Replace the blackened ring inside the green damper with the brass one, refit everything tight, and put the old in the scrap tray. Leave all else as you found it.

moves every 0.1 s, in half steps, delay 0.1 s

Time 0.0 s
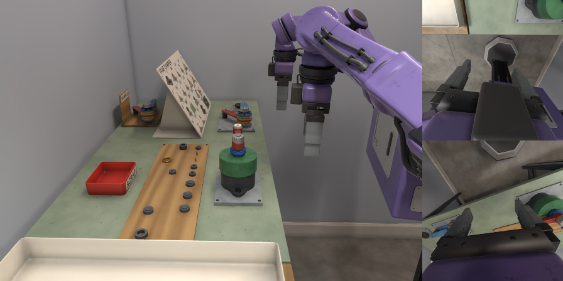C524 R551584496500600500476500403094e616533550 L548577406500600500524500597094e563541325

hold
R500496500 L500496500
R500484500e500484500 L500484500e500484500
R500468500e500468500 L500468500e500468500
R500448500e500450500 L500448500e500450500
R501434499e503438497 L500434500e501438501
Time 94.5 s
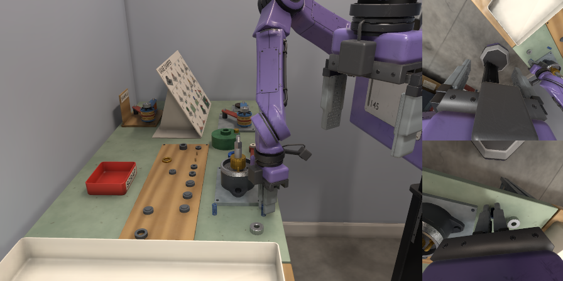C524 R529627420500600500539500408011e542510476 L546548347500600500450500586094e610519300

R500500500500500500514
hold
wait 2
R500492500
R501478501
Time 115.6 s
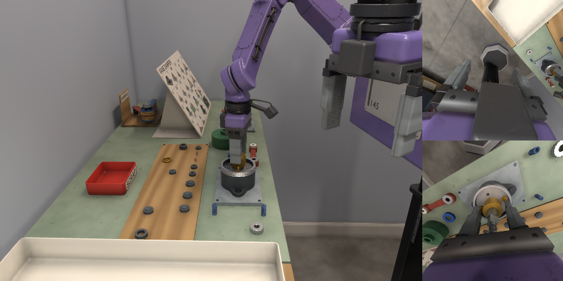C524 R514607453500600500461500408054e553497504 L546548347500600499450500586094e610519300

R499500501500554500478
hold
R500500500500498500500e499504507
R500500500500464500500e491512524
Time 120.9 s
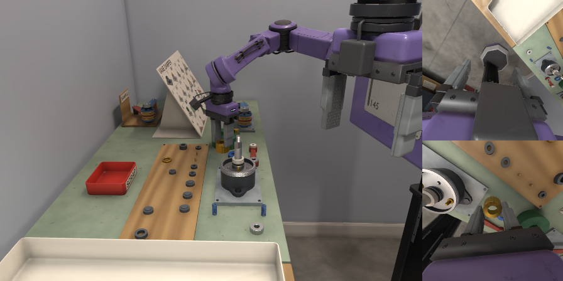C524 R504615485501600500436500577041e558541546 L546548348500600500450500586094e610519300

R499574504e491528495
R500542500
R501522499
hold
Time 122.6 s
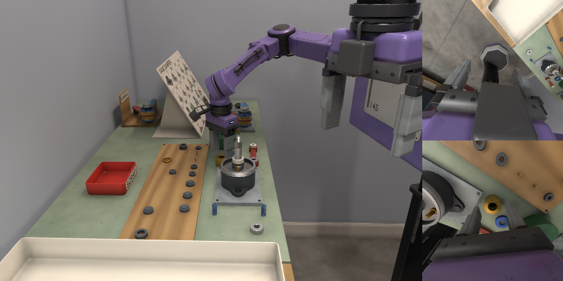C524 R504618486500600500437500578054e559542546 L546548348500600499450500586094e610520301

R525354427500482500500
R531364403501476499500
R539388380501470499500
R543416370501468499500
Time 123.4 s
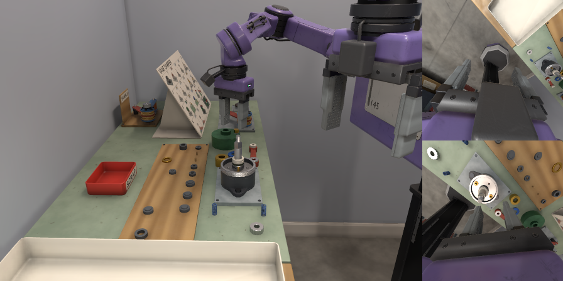C524 R512587459500600501421499561045e550527534 L546548347500600499450500586094e610519300

R507614481e476552488
R503606494
R501582499
R503558500
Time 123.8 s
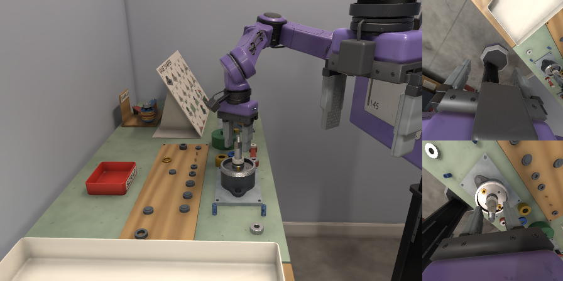C524 R514604453501600500418500558045e544535530 L546548348500600499450500586094e610519300

R503534500
R500518500
R500508500
hold
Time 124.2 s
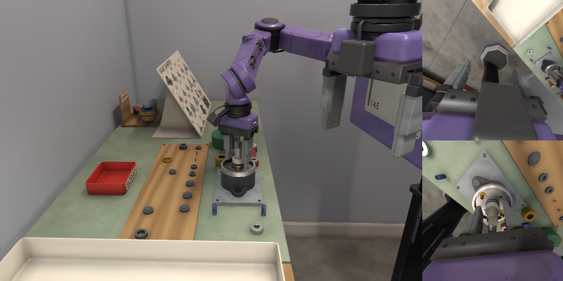C524 R514610453500600500418500558045e544536529 L546548348500600500450500586094e610519300

hold
hold
R500500500500500500477
hold
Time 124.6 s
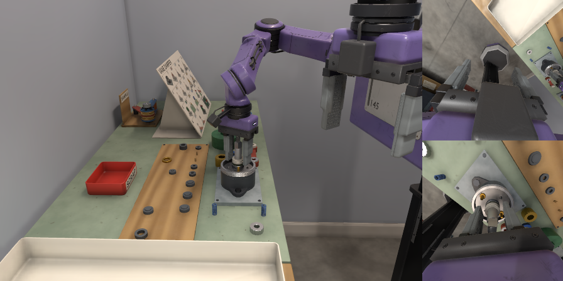C524 R514610453500600500418500558040e544536529 L546548347500600500450500586094e610519300

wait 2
R500498500
R500484500
R500462500
R500422500
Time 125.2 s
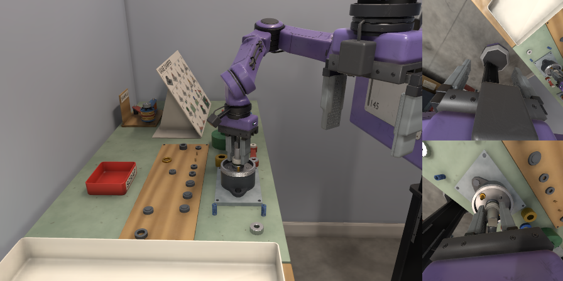C524 R514609453500600500418500558031e544536530 L546548348500600499450500586094e610519300

R500386500e516452507
R500364500e518444504
R501364496e515444495
R501402476
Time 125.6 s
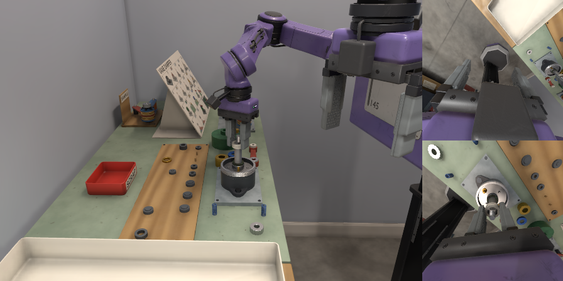C524 R514593453500600500418500558031e547528530 L546548348500600499450500586094e610519300

R499452449
R496520414
R494572387
R494612370e435540383
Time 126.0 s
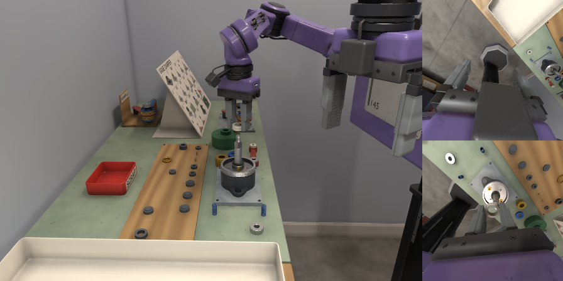C524 R514586446501600500418500558031e542525521 L546548348500600499450500586094e610519300

R495632366e437560374
R497648373e446578377
R499658391e459586389
R499654422e472586416
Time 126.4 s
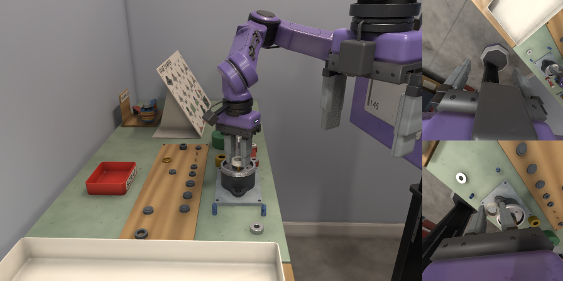C524 R512605426501600501418500558031e533534502 L546548347500600499450500586094e610519300

R500640450e484576444
R499610477e492562470
R501580490
R501548499
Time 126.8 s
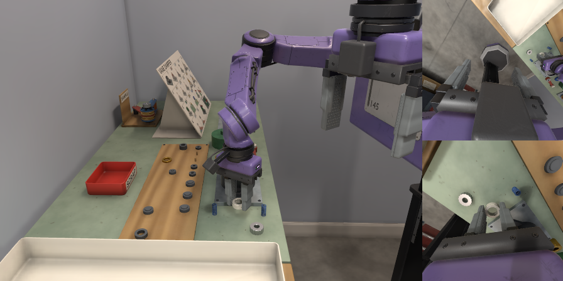C524 R512624418501600501418500558031e531543495 L546548347500600500450500586094e610520301

R501526501
R500512500
hold
hold
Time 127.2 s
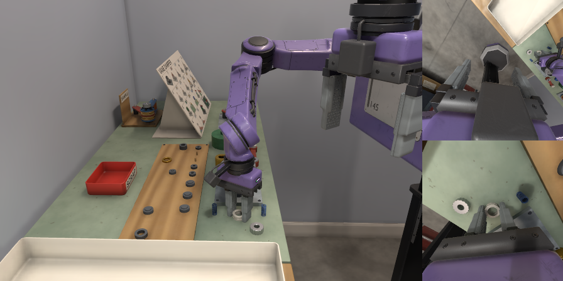C524 R512630418500600500418500558031e531546494 L546548348500600500450500586094e610520301

hold
R500502500500500500514
hold
hold
hold
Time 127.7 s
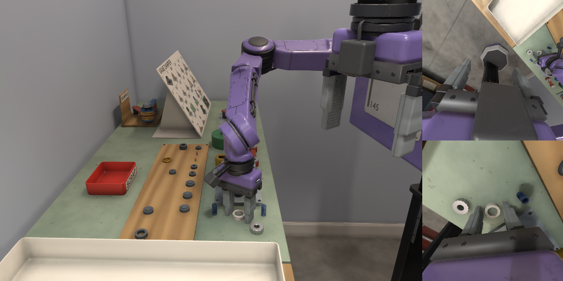C524 R512630418500600500418500558045e531546494 L546548348500600499450500586094e610520301

R501498501
R501484501
R500464500
R499428501
R499392504e506442520
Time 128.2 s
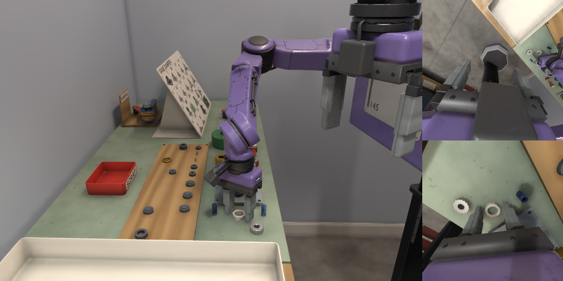C524 R512629418500600500418500558045e531545495 L546548347500600500450500586094e610520301

R501360520e511430535
R502344541
R505344571
R504354600
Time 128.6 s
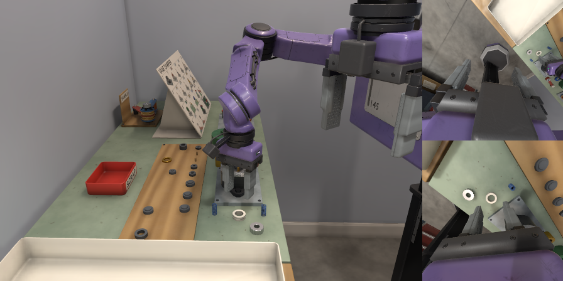C524 R512610420500600500418500558045e532536499 L546548347500600500450500586094e610519300

R506378627e551446623
R508408646e560470634
R508452640501498499500
R506496622
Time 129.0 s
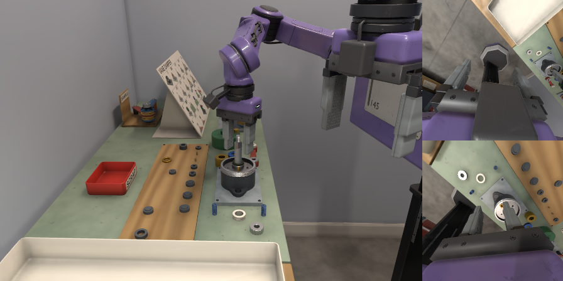C524 R513590436500600499418500558045e539526516 L546548347500600500450500586094e610519300

R504550586
R503592552
R501614525
R502612510e489554503
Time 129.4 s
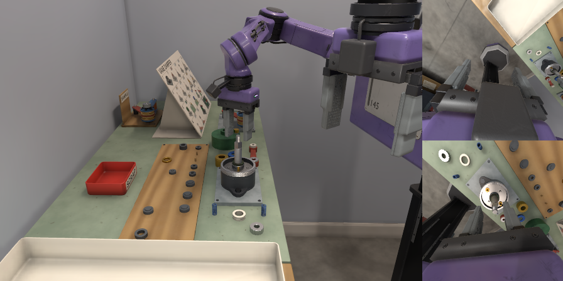C524 R514595452500600500418500557045e545531530 L546548348500600500450500586094e610519300

R502592504
R501566501
R501540501
R500522500
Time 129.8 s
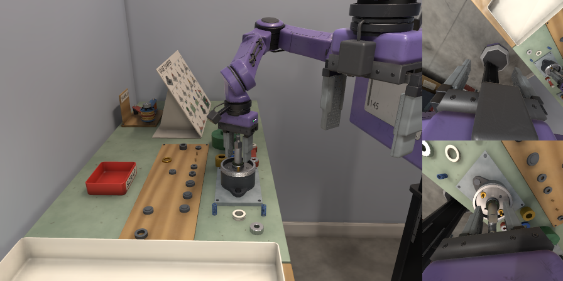C524 R514609453501600500418500557045e544536530 L546548348500600500450500586094e610519300

hold
hold
hold
hold
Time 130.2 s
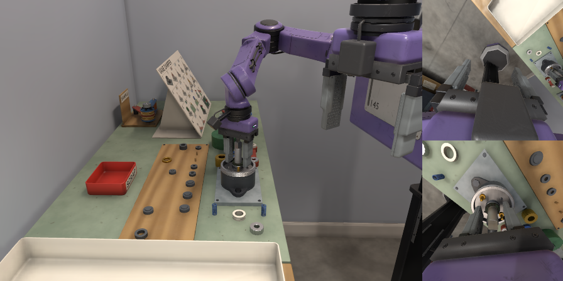C524 R514611453500600500418500557045e544537529 L546548348500600499450500586094e610519300

R500500500500500500476
hold
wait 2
R500492500
R501476501
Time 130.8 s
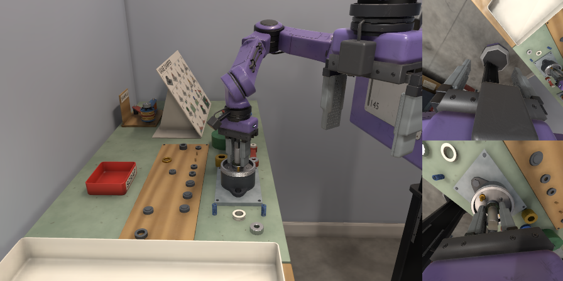C524 R514611453500600500418500557031e544537529 L546548348500600499450500586094e610519300

R500446500
R500406500
R500380500e516448504
R501368499e517446502
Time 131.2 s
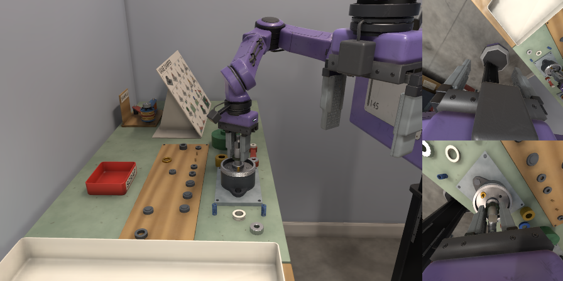C524 R514605453500600500418500557031e544534530 L546548348500600499450500586094e610519300

R498386490
R494416472
R484456441
R475492404
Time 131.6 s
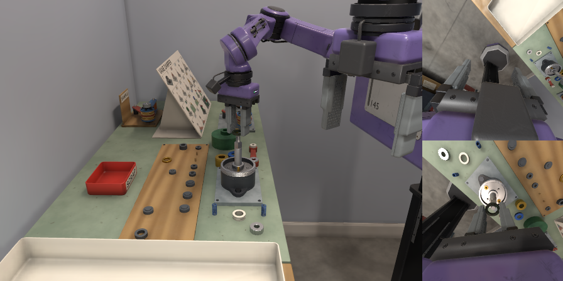C524 R514586451500600500418500557031e545525527 L546548348500600499450500586094e610519300

R468530376
R465568359e439526370
R465598357e441550361
R467620358e450570361
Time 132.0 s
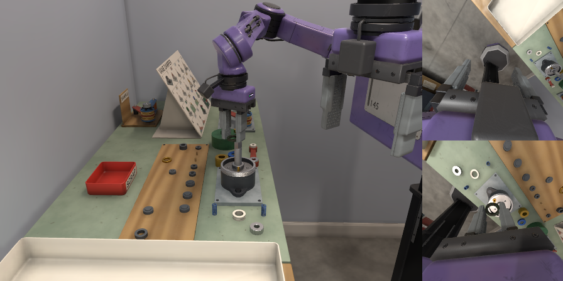C524 R509590434501600501418500557031e536527509 L546548347500600499450500586094e610519300

R468634368e461582364
R470646378e474592371
R476646397
R484638424
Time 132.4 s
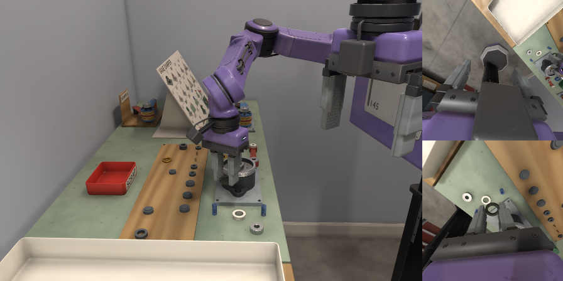C524 R504607416501600501418501557031e532536493 L546548348500600499450501586094e610519300

R490616452
R495586476
R497558492
R499534499
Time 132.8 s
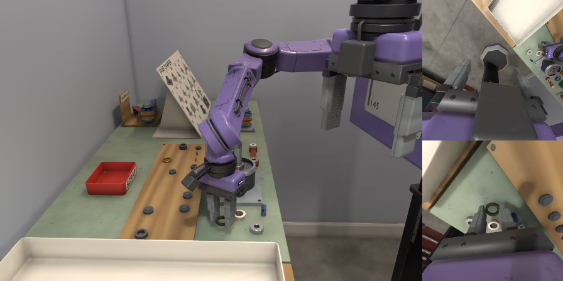C524 R502626406501600501418500557031e531547481 L546548347500600499450500586094e610519300

hold
hold
hold
hold
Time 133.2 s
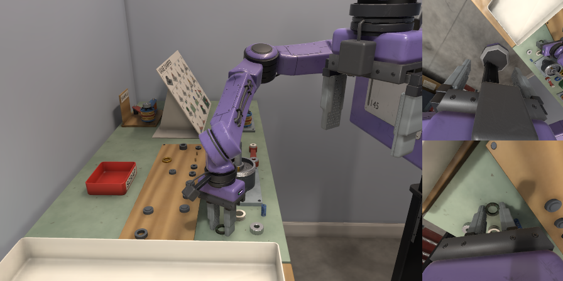C524 R501630406500600500418500557031e531549480 L546548347500600499450500586094e610519300

R500502500500500500514
hold
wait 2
R500492500
R500476500e499492504
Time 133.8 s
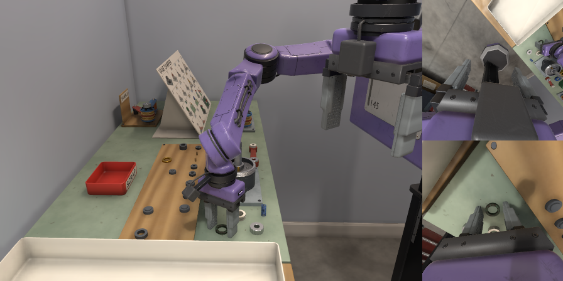C524 R501630406500600500418500557045e531549480 L546548347500600500450500586094e610519300

R497456509500502500500e499482516
R489436520500508500500
R477436547500516500500
R462454577500528500500
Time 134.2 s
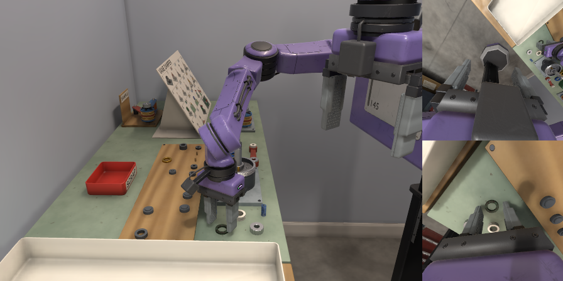C524 R501625407500600500418500558045e531547482 L546548347500600500450500586094e610519300

R445474610500538500500e499476585
R433490635500548500500e503486596
R425496649500552500500e508490602
R421500656500556500500e512492597
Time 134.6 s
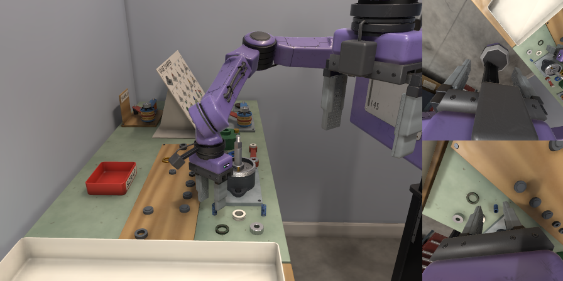C524 R494619420500600500429500571045e531542493 L546548347500600500450500586094e610519300

R421500659500556500500e517498593
R421500659501556499500e518500580
R421500659501556499500e520506574
R421500659501556499500
